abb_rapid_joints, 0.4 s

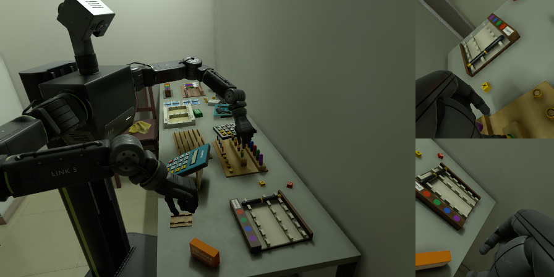R joints 115 83 -116 119 84 -52 13, 472 -317 212, 0 0 -100, 91 42 0, 14, tips 13 21 105, 13 58 106, 6 36 62, -8 33 55, -18 33 50. L joints 89 59 -106 98 104 -39 -28, 528 214 109, 0 0 -100, -53 85 0, 17, tips 13 -18 105, 13 -59 105, 5 -37 62, -8 -34 55, -18 -33 50. Torso joints 704. Base. Camera 674 -758 640, -26 85 -45, 96 25 -7
T_ROB_R: MoveAbsJ [115.0,83.2,-115.6,119.0,84.4,-51.6,12.7], vmax, fine, tool0;
T_ROB_R: g_MoveTo 13.6;
T_ROB_R: Set_thumb [12.8,20.8,104.8];
T_ROB_R: Set_index [12.5,57.7,105.5];
T_ROB_R: Set_middle [5.7,36.2,61.7];
T_ROB_R: Set_ring [-8.3,33.3,55.1];
T_ROB_R: Set_little [-17.7,32.9,50.3];
T_ROB_L: MoveAbsJ [88.9,58.8,-106.2,97.8,104.4,-38.9,-28.4], vmax, fine, tool0;
T_ROB_L: g_MoveTo 17.4;
T_ROB_L: Set_thumb [12.9,-18.2,104.9];
T_ROB_L: Set_index [13.0,-59.5,105.3];
T_ROB_L: Set_middle [5.3,-36.9,62.4];
T_ROB_L: Set_ring [-8.1,-34.1,55.3];
T_ROB_L: Set_little [-18.0,-32.8,49.7];
Set_torso [704.3];
Set_base [0.0,0.0,0.0];

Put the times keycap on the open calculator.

T_ROB_R: MoveAbsJ [115.1,83.3,-115.5,119.0,84.6,-51.7,12.7], vmax, fine, tool0;
T_ROB_R: g_MoveTo 13.3;
T_ROB_R: Set_thumb [12.7,21.0,104.8];
T_ROB_R: Set_index [12.3,58.0,105.5];
T_ROB_R: Set_middle [5.7,36.3,61.9];
T_ROB_R: Set_ring [-8.4,33.5,54.6];
T_ROB_R: Set_little [-17.5,32.9,50.5];
T_ROB_L: MoveAbsJ [83.7,38.5,-105.5,78.6,106.6,-35.2,-28.2], vmax, fine, tool0;
T_ROB_L: g_MoveTo 17.0;
T_ROB_L: Set_thumb [13.0,-18.2,104.9];
T_ROB_L: Set_index [12.9,-59.5,105.3];
T_ROB_L: Set_middle [5.3,-37.1,61.8];
T_ROB_L: Set_ring [-8.1,-34.0,55.2];
T_ROB_L: Set_little [-17.7,-32.4,49.3];
Set_torso [703.3];
